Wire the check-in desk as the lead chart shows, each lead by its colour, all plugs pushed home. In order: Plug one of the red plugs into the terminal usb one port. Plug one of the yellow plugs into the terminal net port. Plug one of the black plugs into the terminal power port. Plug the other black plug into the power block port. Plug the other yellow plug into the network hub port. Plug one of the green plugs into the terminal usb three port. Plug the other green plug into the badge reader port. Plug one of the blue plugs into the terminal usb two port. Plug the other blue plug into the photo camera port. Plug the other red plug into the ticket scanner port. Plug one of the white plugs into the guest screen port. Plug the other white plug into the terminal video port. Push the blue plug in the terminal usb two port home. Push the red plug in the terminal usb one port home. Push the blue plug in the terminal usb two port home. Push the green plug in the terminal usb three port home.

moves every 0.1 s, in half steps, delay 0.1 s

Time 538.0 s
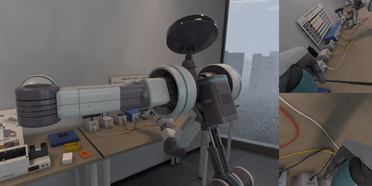C512 R507627642430514570471584454010t521537654i523579654m509554593e563646518 L398591515500598518469517406009t524462633i526420635m509446593e432539380

B500463500
B500464500
B499465500
B499467499
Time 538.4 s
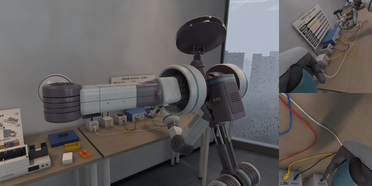C512 R519626650430514570471584454010t521537654i523579654m509554593e573646525 L410591522500598518469517406009t524462633i526420635m509446593e442539386

B499469500
B500471500
B500472500
B500474499
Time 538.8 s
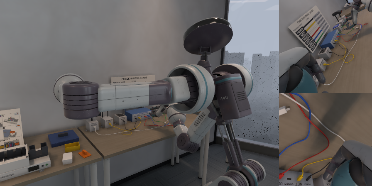C512 R532626658430514570471584454010t521537654i523579654m509554593e587646534 L423591531500598518469517406009t524462633i526420635m509446593e456539396

B499477500
B499480500
B500482500
B500484500
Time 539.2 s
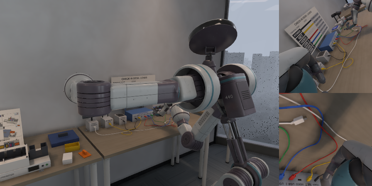C512 R541626664430514570471584454010t521537654i523579654m509554593e595646539 L431591536500598518469517406009t524462633i526420635m509446593e463539401

B500486500
B500489500
B500492500
B500495500
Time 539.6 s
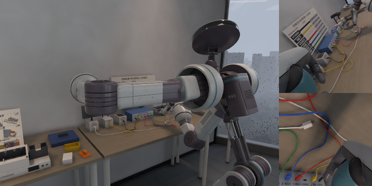C512 R545627667430514570471584454010t521537654i523579654m509554593e598646542 L435591540500598518469517406009t524462633i526420635m509446593e467539403

hold
hold
R508500505500496496500e517506516
R517500508503490490500e538514538
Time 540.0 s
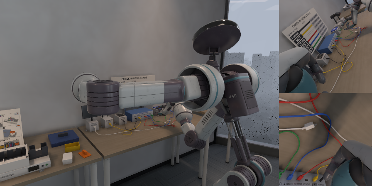C512 R546626667430514570471584454010t521537654i523579654m509554593e599646542 L436591540500598518469517406009t524462633i526420635m509446593e468539404

R523500512506478480500e575522572
R525500515509466471500e610522604
R524496517513460467500e623512619
R522498516516456465500e601498611
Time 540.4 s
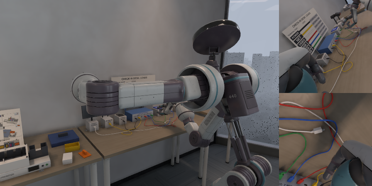C512 R549627669423522561490589455010t521537654i523579654m509554593e614650556 L436591540500598518469518406009t524462633i526420635m509446593e468539404

R520498516518452466500e577486598
R520496516522450464500e569478591
R521498514526448462500e572474586
R521498514530446465500e575472578
